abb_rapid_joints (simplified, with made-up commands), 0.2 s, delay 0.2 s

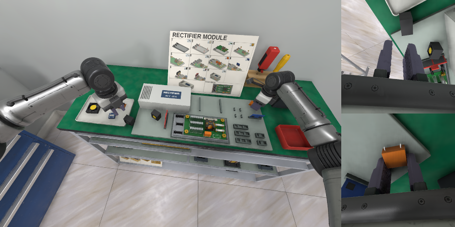R joints 60 48 -50 61 65 -94 -35, 609 -494 25, 1 0 -100, 65 -76 0, 29. L joints 89 38 -86 95 90 -94 -82, 555 179 151, 0 0 -100, 64 -76 0, 21. Torso joints 278. Camera 230 -6 585, 55 -5 -84, -9 -100 0
T_ROB_R: MoveAbsJ [59.8,48.2,-50.4,61.5,65.2,-93.7,-35.1], v10, fine, tool0;
T_ROB_R: g_MoveTo 29.0;
T_ROB_L: MoveAbsJ [89.3,37.5,-86.1,95.5,89.6,-93.6,-81.9], v10, fine, tool0;
T_ROB_L: g_MoveTo 21.3;
Set_torso [278.1];

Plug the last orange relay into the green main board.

T_ROB_R: MoveAbsJ [60.4,48.4,-50.2,62.0,65.3,-94.6,-34.9], v20, fine, tool0;
T_ROB_R: g_MoveTo 0.3;
